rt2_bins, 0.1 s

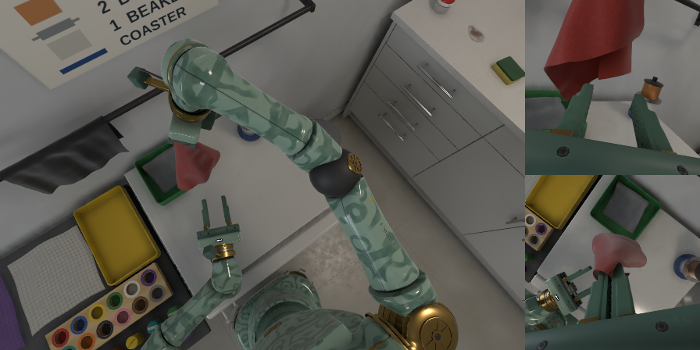R 606 -88 1280, 22 26 -94, 76 -65 0, 2. L 516 -59 1039, 91 -40 5, -40 -92 0, 43. Base. Camera 307 -72 1795, 25 -18 -95, -58 -82 0

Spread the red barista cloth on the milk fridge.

0 128 128 128 128 128 128 254 133 128 127 127 127 122 155 128 128 128
